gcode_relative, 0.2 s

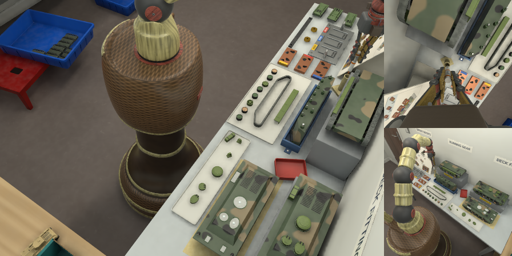R 750 271 197, -1 -1 -100, -96 -26 1, 14. Base. Camera 485 -887 1089, -20 56 -80, 94 33 0

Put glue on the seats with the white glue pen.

G91 G1 X-0.1 Y0.0 Z-34.1 A0.0 B0.0 C0.0 S12.6
